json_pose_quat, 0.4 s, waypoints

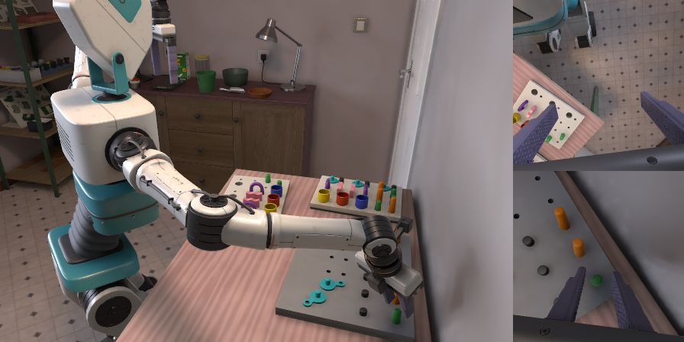R 436 -712 875, 45 1 -89, 2 -100 0, 40. L 309 208 1214, 0 0 -100, 0 100 0, 128. Camera -212 -1112 1555, 50 74 -45, 83 -56 0
{"right": {"position": [0.436, -0.712, 0.875], "rotation": [0.002, -0.973, -0.009, -0.232], "gripper": 0.040}, "left": {"position": [0.309, 0.208, 1.214], "rotation": [0.000, 0.000, -1.000, 0.001], "gripper": 0.128}}

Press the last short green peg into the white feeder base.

{"right": {"position": [0.436, -0.711, 0.841]}, "left": {"position": [0.309, 0.209, 1.214], "rotation": [0.000, 0.001, -1.000, 0.001]}}
